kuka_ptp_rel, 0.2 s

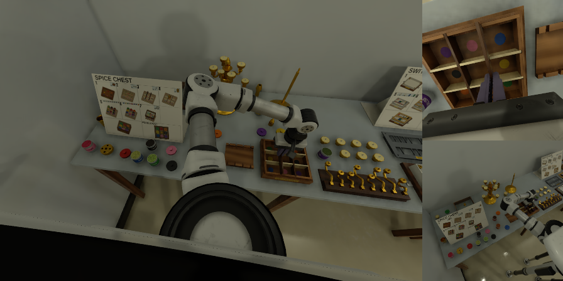R joints -20 92 106 110 94 74 -90, 625 -254 64, 1 0 -100, 0 100 0, 4. Torso joints 687. Base. Head 8 56. Camera 240 10 686, 55 8 -83, 14 -99 0

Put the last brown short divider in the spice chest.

PTP_REL {A1 0.14, A2 -0.42, A3 0.53, A4 -0.30, A5 0.51, A6 -0.37, A7 0.01}
GRIP(0.2)
